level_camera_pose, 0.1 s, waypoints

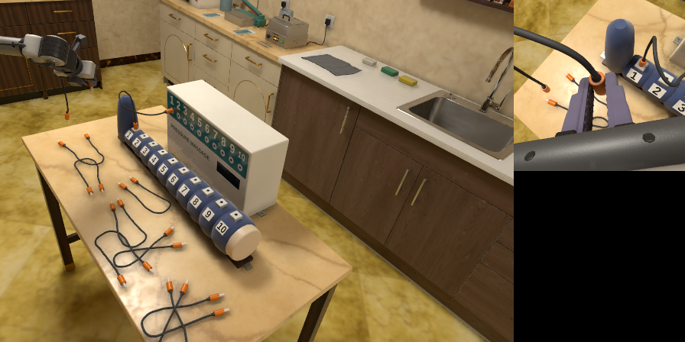R -482 563 1153, 7 70 71, 100 -6 -4, 14. Base. Camera 1687, 8 59 80, 99 -13 0
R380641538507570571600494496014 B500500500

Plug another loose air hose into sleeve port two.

R379634539508571570600491497000
